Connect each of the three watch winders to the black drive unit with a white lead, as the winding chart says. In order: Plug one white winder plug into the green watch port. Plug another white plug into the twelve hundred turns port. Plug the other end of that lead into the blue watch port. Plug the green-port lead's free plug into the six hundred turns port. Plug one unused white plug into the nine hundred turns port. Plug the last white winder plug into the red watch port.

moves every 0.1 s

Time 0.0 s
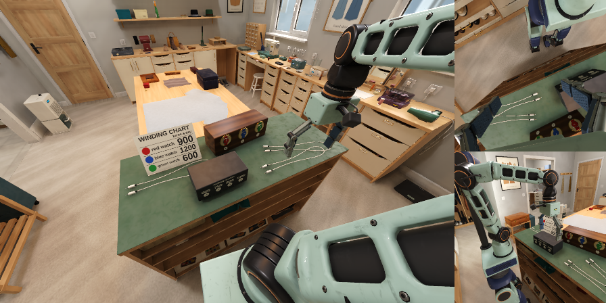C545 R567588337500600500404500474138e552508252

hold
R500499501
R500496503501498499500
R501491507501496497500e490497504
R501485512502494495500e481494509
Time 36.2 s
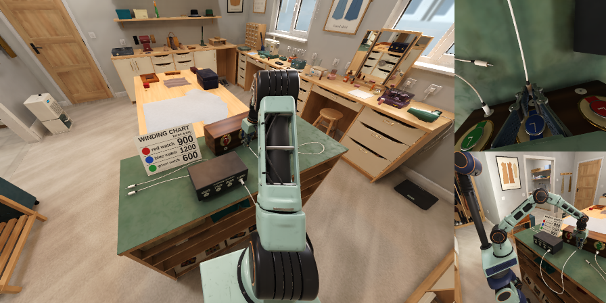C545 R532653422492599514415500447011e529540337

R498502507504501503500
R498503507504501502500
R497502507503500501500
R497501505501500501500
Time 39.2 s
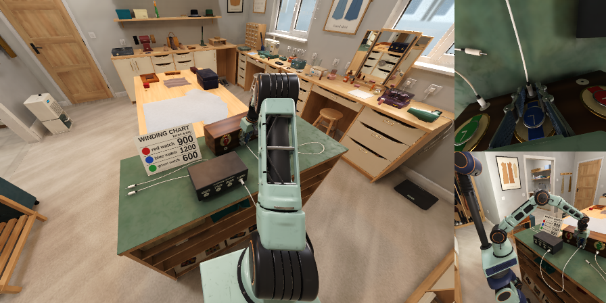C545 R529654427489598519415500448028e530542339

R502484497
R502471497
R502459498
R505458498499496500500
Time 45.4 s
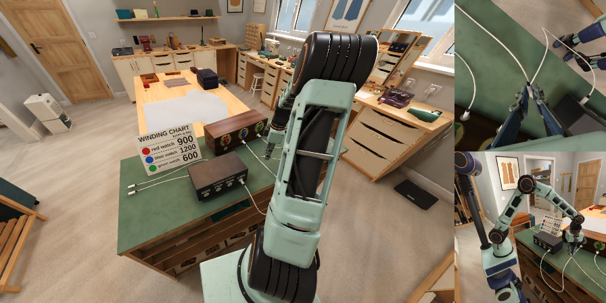C545 R554643383495600501476500403011e541520315

R482499448498513499500
R481499449498513499500
R478499450498514499500
R475499452498514499500
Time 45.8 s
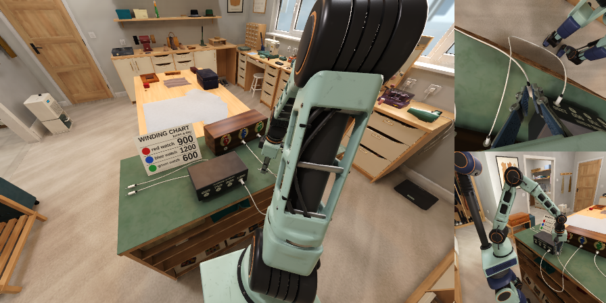C545 R545643361497600500456499410011e534511300

R469499456499514499500
R465499460500515498500
R460499464501515498500
R455499468502515498500
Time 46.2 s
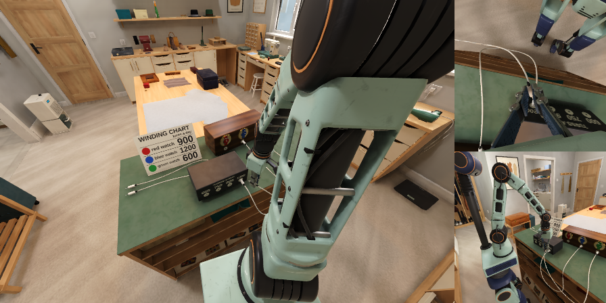C545 R532643345499600501439501420011e528506285

R452499475502514497500
R450499480503514496500
R448500484503514496500
R448501487504513497500
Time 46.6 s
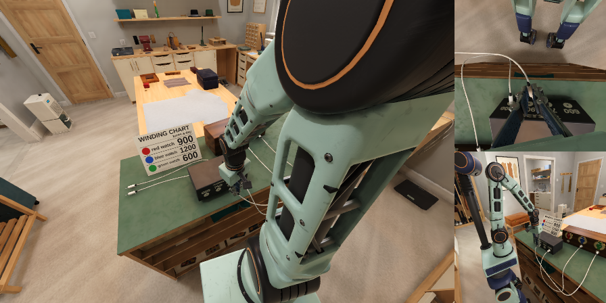C545 R508642334508599506423510437011e523504277

R449504489504513497500
R452508489504512498500
R459516490504510499500
R467521491504508501500
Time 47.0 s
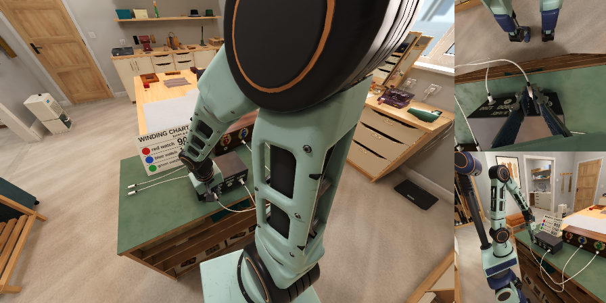C545 R488646329514598511414518452011e514506284

R480523495504505502500
R493520498503502503500
R499512499
hold
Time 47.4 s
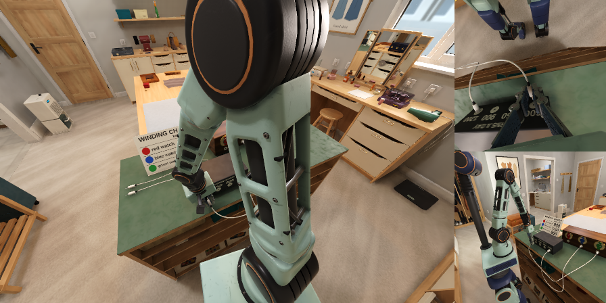C545 R483654328512598515412517456011e507509289

R500500500
hold
hold
hold
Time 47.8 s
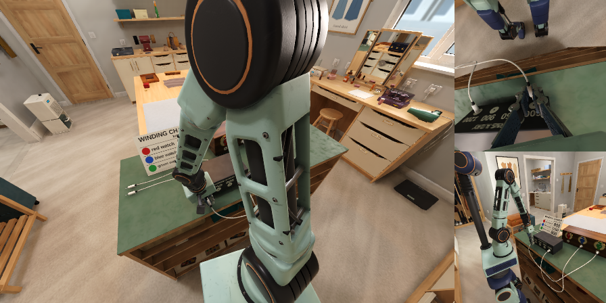C545 R483654328512598515412517456011e507509289

hold
hold
hold
hold
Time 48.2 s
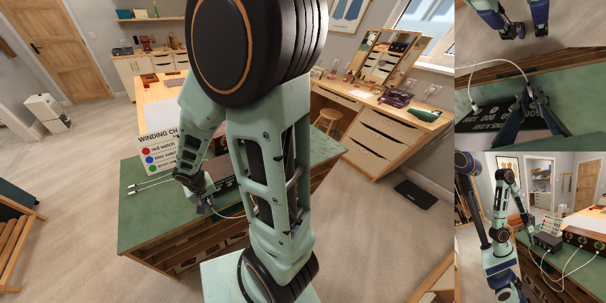C545 R483654328512598515412517456011e507509289

hold
hold
R499500505501499500500
R498500510502499501500
R497501510
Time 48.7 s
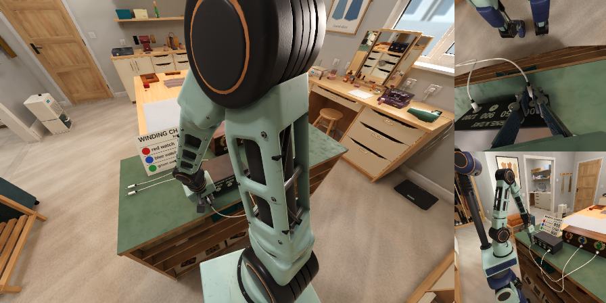C545 R482654330511598516412518456011e507509290

R498501507
R498500505
R497499505
R497500505
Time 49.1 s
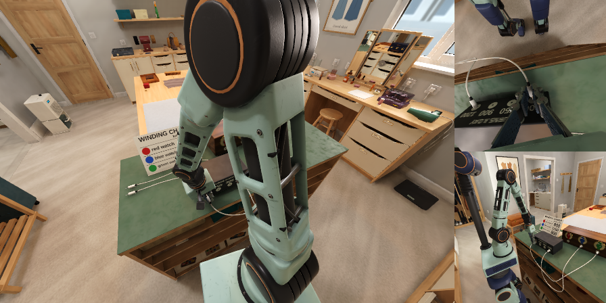C544 R481654332512598516412518456011e506510292

hold
hold
hold
R497500506
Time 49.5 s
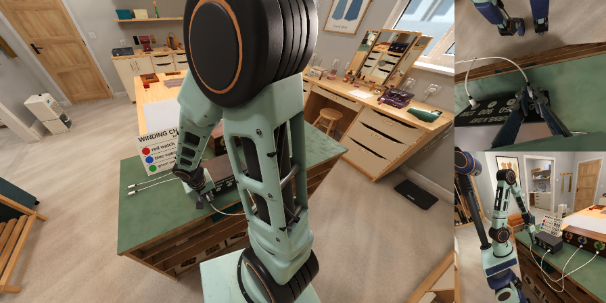C544 R481654332511598517412518456011e506510292

R495500510
R495500511
R494500512
R495501512
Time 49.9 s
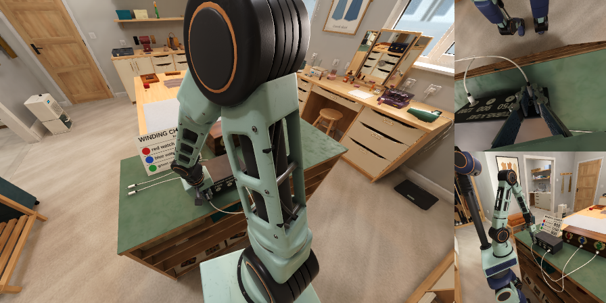C544 R480654335512598515412518456011e506511294

hold
hold
hold
R498501505
R499501502
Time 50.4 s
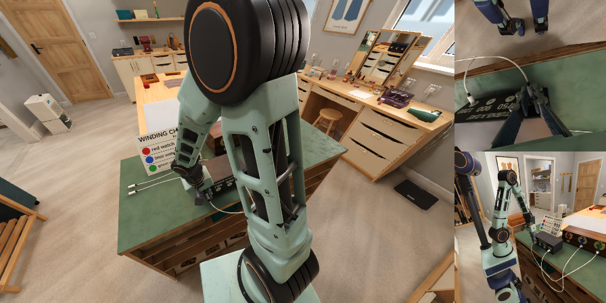C544 R480654335512598516412517456011e506511294

R501501500
R501500499
R501500499
hold
hold
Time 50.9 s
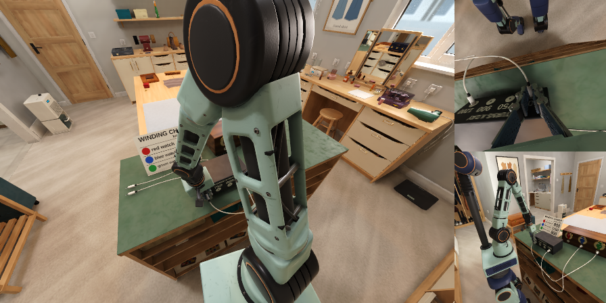C545 R480654334511598517412517456011e506510292

R501500499500500500517
hold
hold
R500500500
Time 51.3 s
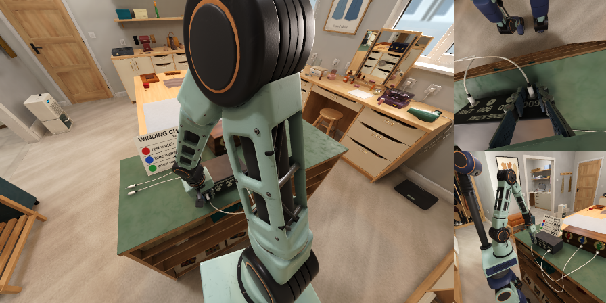C545 R480654334511598517412517456028e506510292

R499494499
R498482497
R498468497498501497500
R497456498494501494500
